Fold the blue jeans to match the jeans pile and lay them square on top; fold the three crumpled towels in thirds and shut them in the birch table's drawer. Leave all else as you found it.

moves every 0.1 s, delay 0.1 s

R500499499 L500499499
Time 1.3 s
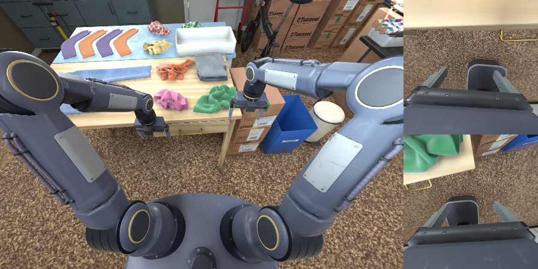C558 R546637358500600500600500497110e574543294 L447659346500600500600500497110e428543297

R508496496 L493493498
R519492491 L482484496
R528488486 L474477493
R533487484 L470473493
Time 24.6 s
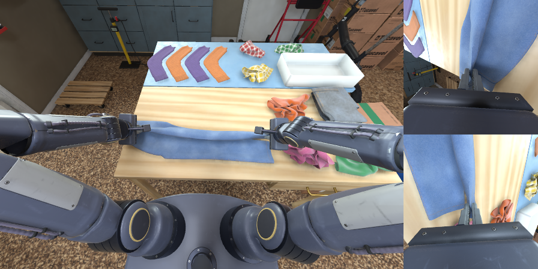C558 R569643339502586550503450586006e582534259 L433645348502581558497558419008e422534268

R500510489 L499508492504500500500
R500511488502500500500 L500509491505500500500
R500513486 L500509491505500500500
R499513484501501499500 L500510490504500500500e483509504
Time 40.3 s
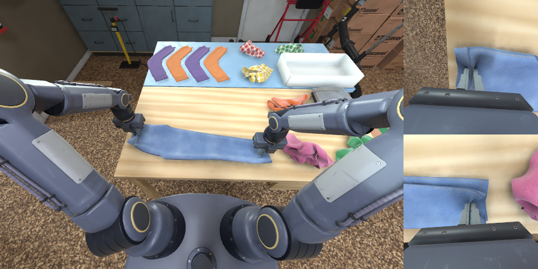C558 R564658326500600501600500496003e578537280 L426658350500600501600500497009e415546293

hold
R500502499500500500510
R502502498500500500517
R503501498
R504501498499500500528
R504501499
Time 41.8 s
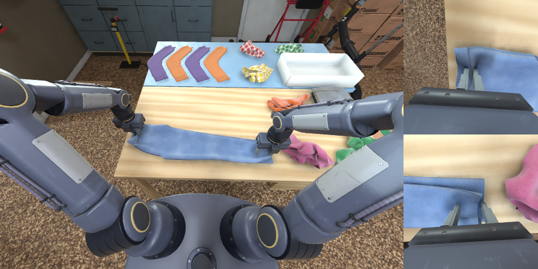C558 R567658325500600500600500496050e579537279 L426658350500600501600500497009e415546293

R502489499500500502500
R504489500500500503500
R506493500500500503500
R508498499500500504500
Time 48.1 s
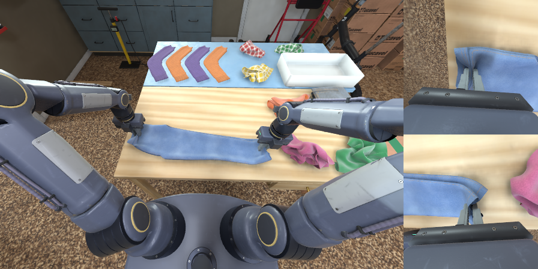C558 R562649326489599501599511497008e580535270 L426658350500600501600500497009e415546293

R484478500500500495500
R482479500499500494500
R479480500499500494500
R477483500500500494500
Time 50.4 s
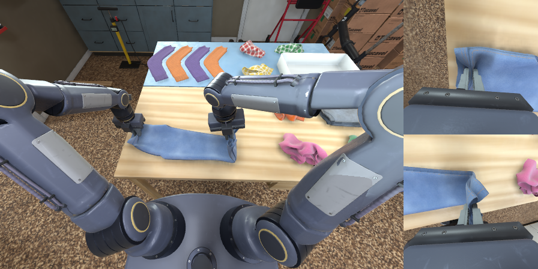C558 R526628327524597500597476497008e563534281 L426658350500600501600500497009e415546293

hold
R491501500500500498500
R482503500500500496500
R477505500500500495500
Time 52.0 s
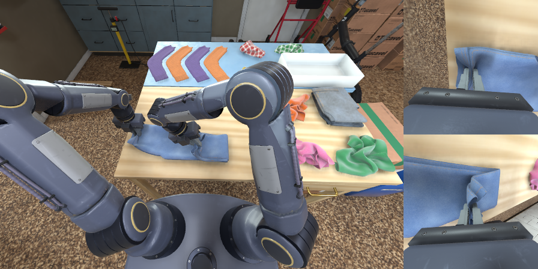C558 R496648329548587498587452496008e525549301 L426658350501600501600499497009e415546293

R490517500500500499500
R495510500
hold
hold
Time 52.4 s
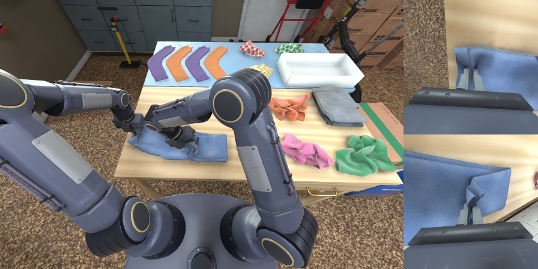C558 R493654330550587498586450496008e518554303 L426658350501600501600499497009e415546293

R501499499500500504503
R501498500500500508517
R501498500501499510500
R501498499501499511531
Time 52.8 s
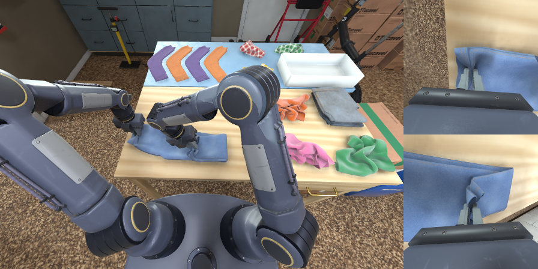C558 R493654330543590498590457496008e522553303 L426658350501600501600499497009e415546293

R501497499500500511500
R502497499500500511530
R502498499501500511500
R501498499501500510500
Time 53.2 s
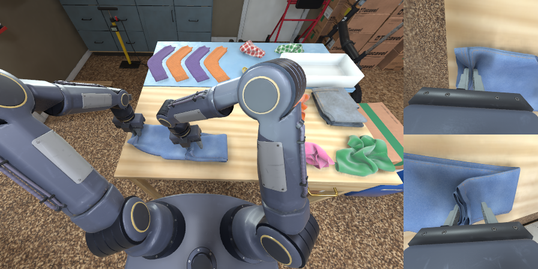C558 R493653330528596499596472497051e530548302 L426658350501600501600499497009e415546293

hold
hold
hold
R498501500500500506500
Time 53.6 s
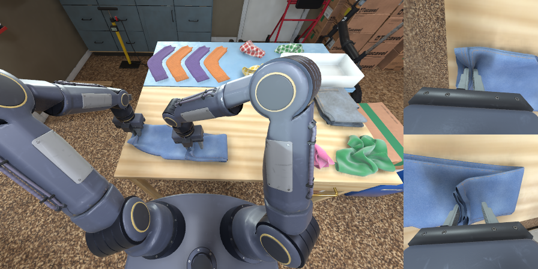C558 R493653330521598500598479497051e535546302 L426658350501600501600499497009e415546293

R494502500500500511500e518499504
R493502500500501513500
R490502500500501514500
R488501500500500509500
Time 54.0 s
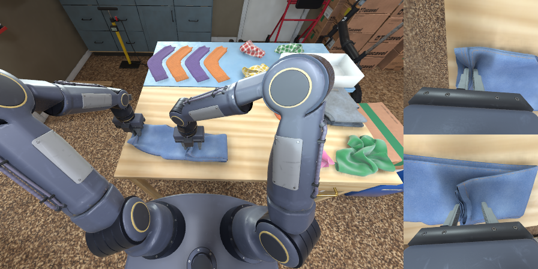C558 R490654330505600500600495496051e541546303 L426658350501600501600499497009e415546293

R487501500
R484500499500500501500
R481500500
R481500500
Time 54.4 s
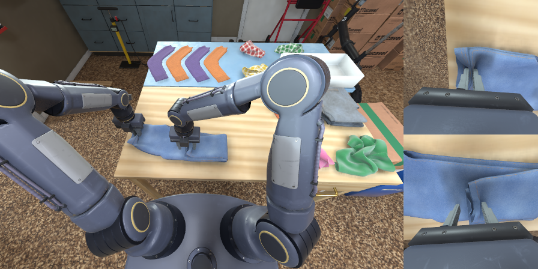C558 R485654330500600499600500496051e540547304 L426658350501600501600499497009e415546293

R483499499
R486498500
R489496500
R491491499
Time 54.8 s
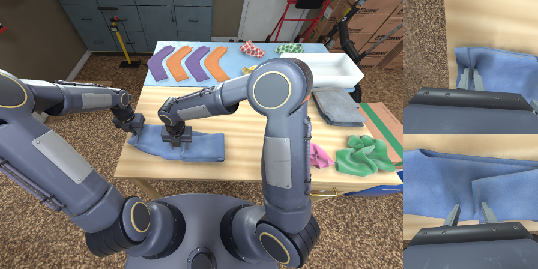C558 R476654331500600499600500496051e535549305 L426658350501600501600499497009e415546293

R493487499
R495485500
R497485500
R499490499
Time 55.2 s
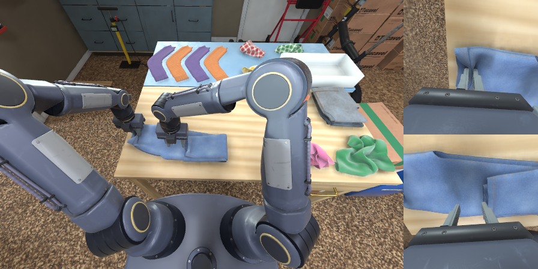C558 R473648331500600499600500496051e534548304 L426658350501600501600499497009e415546293

hold
hold
hold
R512489500
R523478500
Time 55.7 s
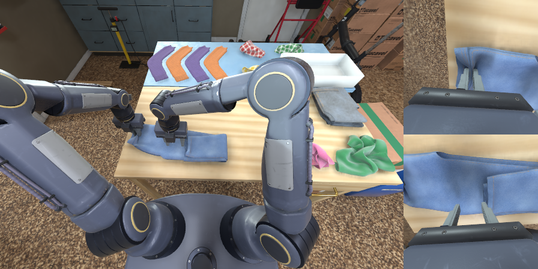C558 R473647331500600499600500496051e534548303 L426658350501600501600499497009e415546293

R529473499
R531476499
R533483499500500499500
R536489500
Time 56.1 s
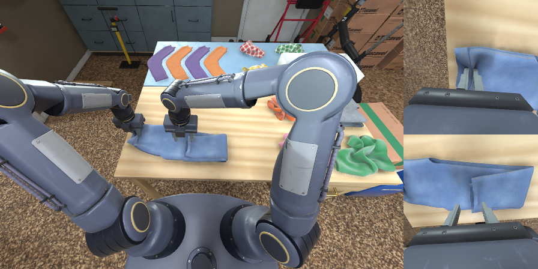C558 R484637331499600500600501496051e545542297 L426658350501600501600499497009e415546293

R539494500
R541496500
R543497500
R543497500
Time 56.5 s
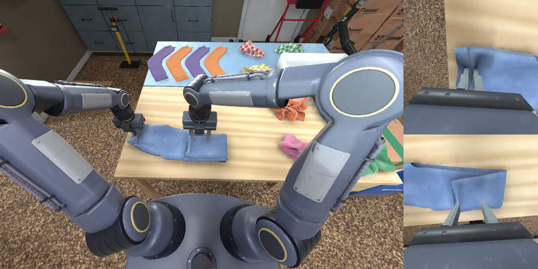C558 R499634331500600500600500496051e557538291 L426658350501600501600499497009e415546293

R544497501
R544498501
R545498500
R547498501
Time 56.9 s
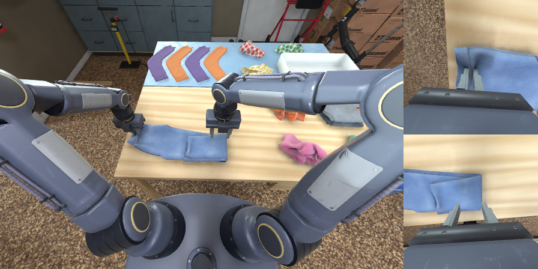C558 R520633332500600500600500496051e568536283 L426658350500600501600500497009e415546293

R546498501
R544499501
R543499501
R542499501
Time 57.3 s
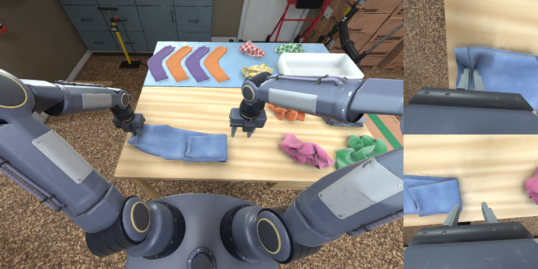C558 R540632332500600500600500496051e576535274 L426658350500600501600500497009e415546293

R541499501
R536499501
R521499501
R507500500
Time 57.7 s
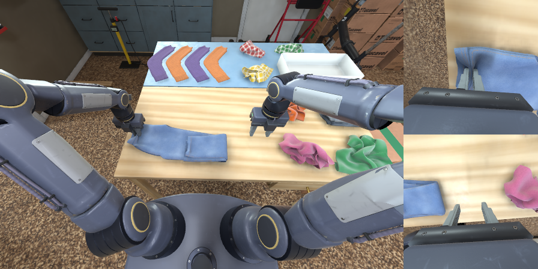C558 R558632333500600500600500496051e579535268 L426658350500600501600500497009e415546293

hold
hold
hold
hold
R499499499
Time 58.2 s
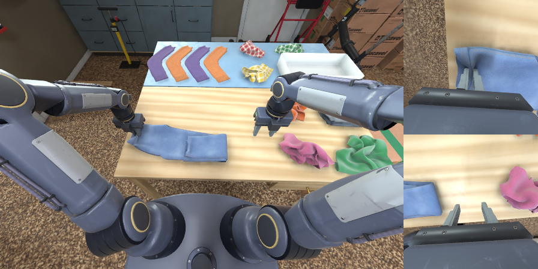C558 R559632333500600500600500496051e579535268 L426658350500600501600500497009e415546293

hold
hold
hold
L504494498499500501500
L507485498499500502500
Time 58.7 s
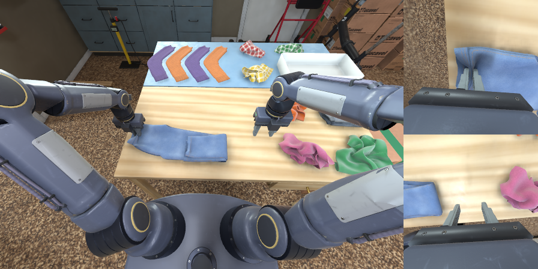C558 R559632333500600500600500496051e579535268 L426658350500600501600500497009e415546293

L509479499500501503500
L510477499500501503500
L512477499500500503500
L514477499500500503500
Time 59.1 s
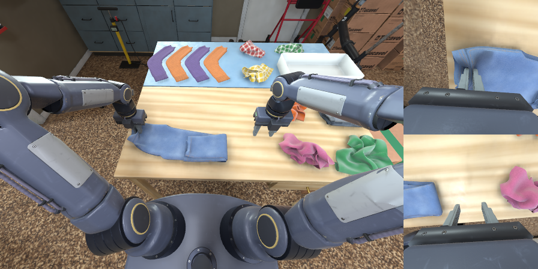C558 R559632333500600500600500496051e579535268 L430650349497600500600503496009e418542289

L515478499500500503500
L515480499500500503500
L515481499500500503500
L513485499500500503500
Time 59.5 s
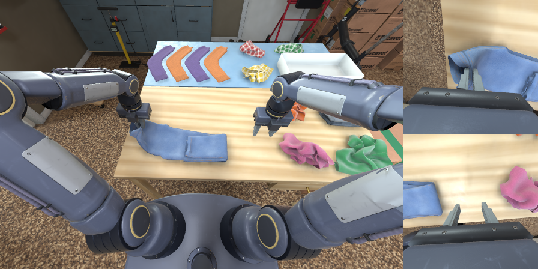C558 R559632333500600500600500496051e579535268 L436640349492600500600508496009e421540286

L509491499
L503497499
hold
hold
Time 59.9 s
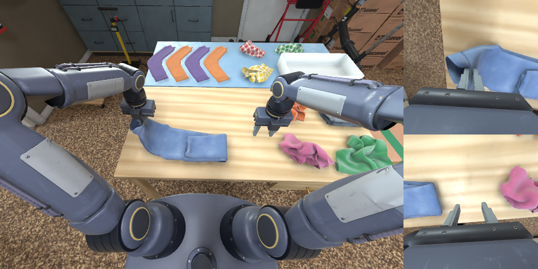C558 R559632333500600500600500496051e579535268 L440636349489599500599511496009e423539285

hold
R504498499 L506493499500500501500
R509497498501499500500 L513486499500500503500
R511497498 L517483499501501504500
R512497498 L518484498501501504500
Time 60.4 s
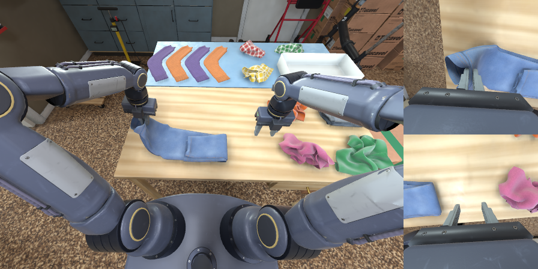C558 R561631333500600500600500496051e580534267 L443634349487599500599513496009e424538285

R513496499 L518485498500500503500
R513496499 L520486499500500503500
R514496498 L521487499500500504500
R515496498 L522489498500500504500
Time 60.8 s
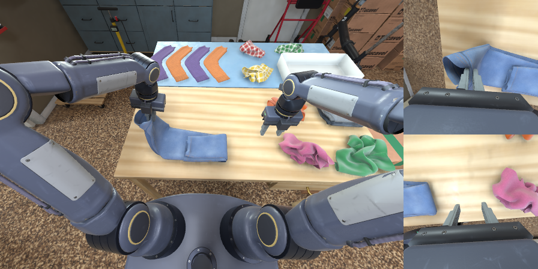C558 R566630333500600500600500497051e580534265 L451627349482598501598518496009e427537285

R516496499 L524491498500500504500
R517496499 L525491498500500504500
R518496498 L527492497500500505500
R518496498 L528492497501500505500
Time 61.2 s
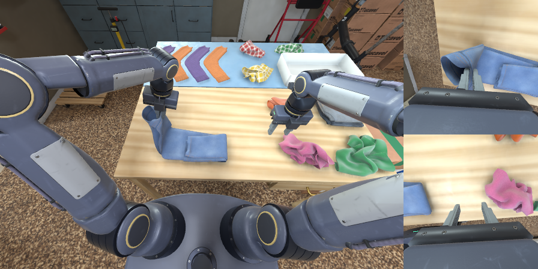C558 R574628332500600501600500497051e581534263 L461623348476597501597524496008e432537289

R518496499 L528495498501500504500
R518496499 L528497498500500504500
R518496499 L528501498500500505500
R517495499 L528504497500500505500
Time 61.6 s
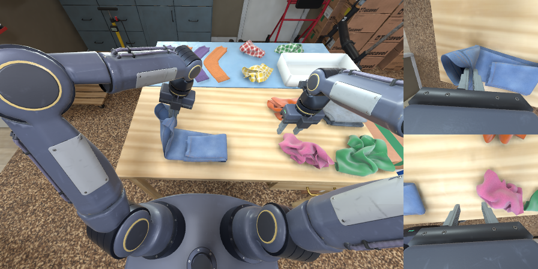C558 R582627332500600500600500497051e581534261 L474621347469595501595531496008e440538294

R516495498 L528507498501500504500
R516495498 L528509498501500504500
R515496499 L526511498500500504500
R515497499 L525513498500501504500e524512516
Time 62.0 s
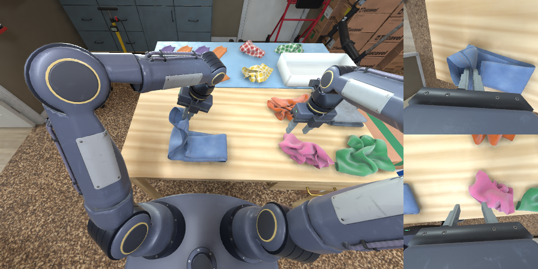C558 R589625332500600501600500497051e581534260 L486624347462593502593538497008e451541300

R514498498 L523514497500501504500
R513499498 L522514497501500504500
R512499498 L521515498501500504500
R512499499 L519518498500500503500
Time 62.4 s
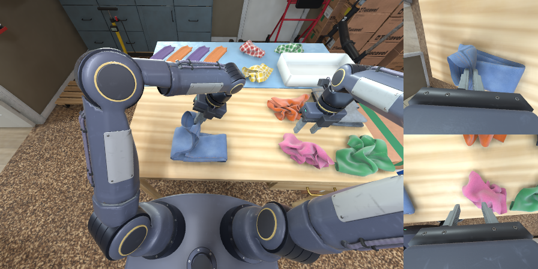C558 R596625332500600501600500497051e582534261 L497630346456590502590544496008e461546306

R511499499 L518519498500500503500
R510499499 L517519499500500503500
R509499499 L515519498500500503500
R508499499 L514518498501500502500
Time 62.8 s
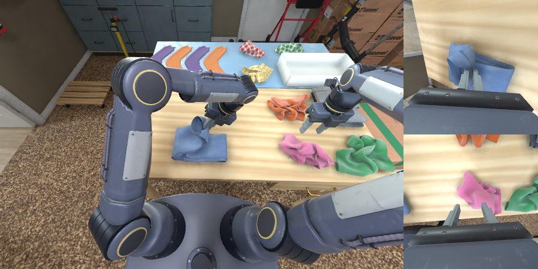C558 R600625331500600500600500497051e582535261 L505637346452588502588548496008e472553310

R507499498 L514517498501500502500
R507499498 L513518498
R506499499 L512517498500500501500
R505499499 L509515499500501502500
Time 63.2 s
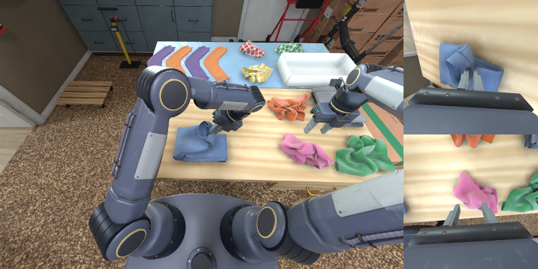C558 R605624331500600500600500497051e583535262 L512647345449586502586551497008e481559313

L505510499
hold
hold
hold
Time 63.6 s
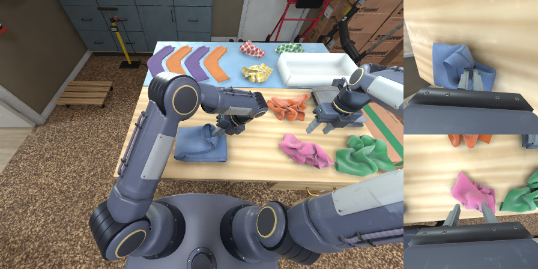C558 R606624331500600500600500497051e583535262 L515651345447585502585553496008e485562313

hold
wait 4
L498498499500499496510
L498498499500499492517
L497498500500500490500
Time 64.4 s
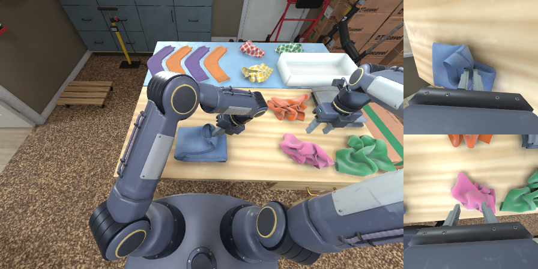C558 R606625331500600500600500497051e583535262 L514651345449586502586551497008e483561313

L498497500500500489531
L498497499500500488500e475491503
L498497499499500488540
L498498499499499489540
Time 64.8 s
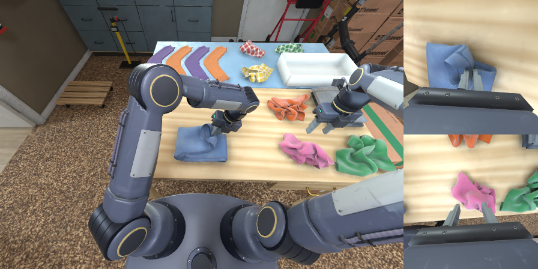C558 R606624331500600500600500497051e583535262 L514650345463593502593537497008e474557314

L498498499500499491531
L498498499500500495500
hold
hold
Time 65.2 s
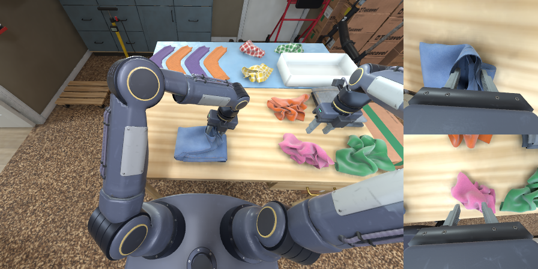C558 R606624331500600500600500497051e583535262 L513650345476597501597524497050e467554314

hold
hold
hold
L503502499500500494500
L506504499500500489500
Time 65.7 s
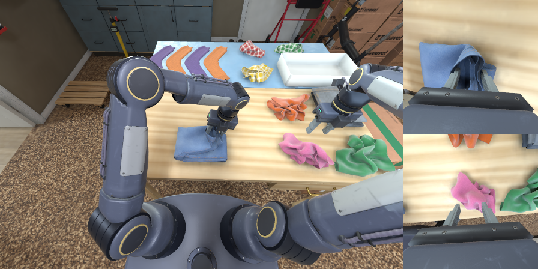C558 R606625331500600500600500497051e583535262 L514650345477597501597523497050e466554314

L508503498500500487500
L510502498500500486500
L512501498500500490500
L514501498
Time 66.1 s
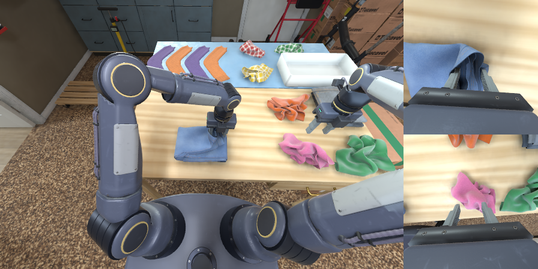C558 R606624331500600500600500497051e583535262 L518651345495600501600505497050e460553314

L517500498500500498500
L518500499
L518500499500500499500
L518500499500500498500
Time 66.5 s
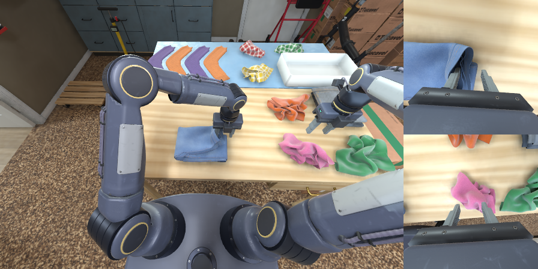C558 R606624331500600500600500497051e583535262 L526652344498600500600502497050e463555315

L515498499
L512498498
L509494499
L507490499
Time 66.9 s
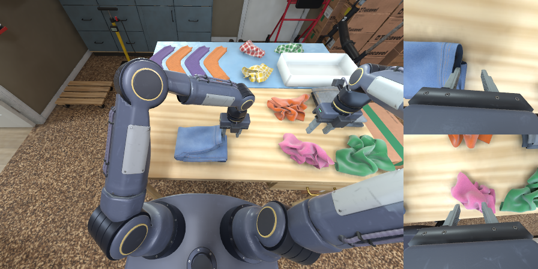C558 R606624331500600500600500497051e583535262 L532651344500600500600500497050e468557316

L505486499
L504483499
L503482499
L502484499
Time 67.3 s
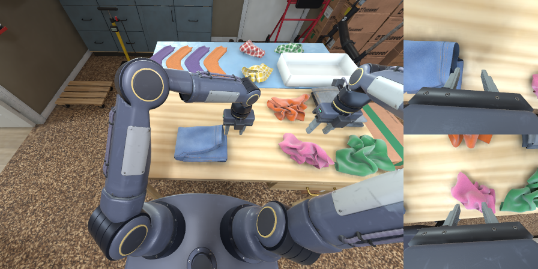C558 R606624331500600500600500497051e583535262 L535646344500600500600500497050e469556315

L500490499
hold
hold
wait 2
R492499500 L486493499500501500504
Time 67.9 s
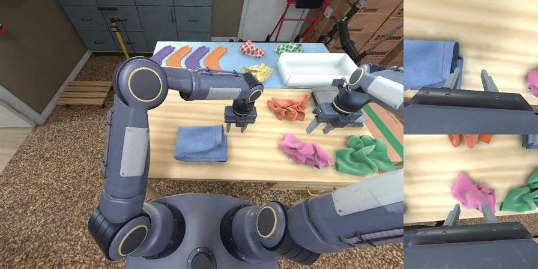C558 R606624331500600500600500497051e583535262 L535642344500600500600500497050e469554313

R485499501500500501500 L473486498500501500509e474490496
R481499501 L467483498500500499500
R480500500500500501503 L466484498500500500514
R478500500500500501500 L464484498
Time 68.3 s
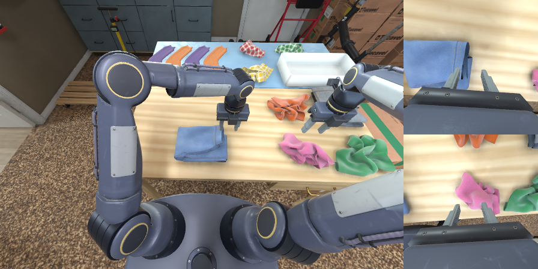C558 R601624332499600500600501497051e583535262 L526637344501600500600499496050e460550311

R477500501500501501504 L463484498499500500507
R474501502 L460484498
R472501502500500501500 L459486498500500500503
R470501502500500502500 L458488497
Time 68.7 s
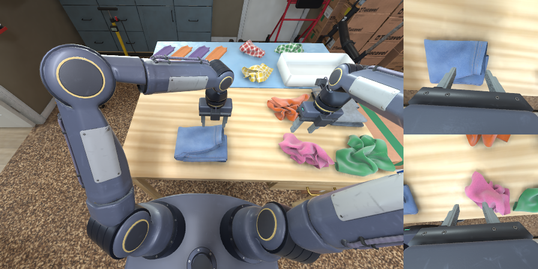C558 R593625332498600500600502496055e582535262 L512631343501600500600499496069e446544305

R468502502500500502506 L456489497
R464503503500500502500 L455489497
R461504504500500503503 L454490497
R459506504 L453492497
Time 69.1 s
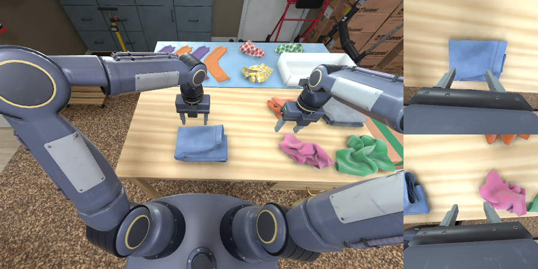C558 R577626334495600500600505496061e581534263 L491625342501600500600499496072e434540295

R457507504500500502504 L453493496
R455508504501500503500 L452493496
R457508504501500503503 L453493496
R460509504500500503500 L453494496
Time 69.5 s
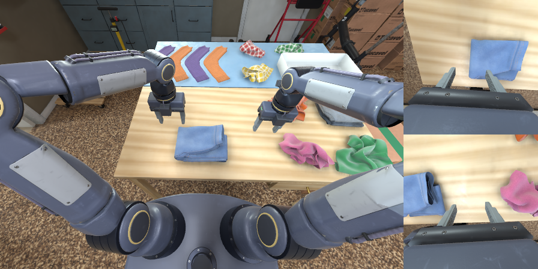C558 R558630336492600500600508496068e580535269 L470622341501600500600499496072e425537282

R462510503500500503500e497504520 L452494496
R467510502 L454495496
R472510502501500502500 L456496496
R474512502501499503500 L455496496
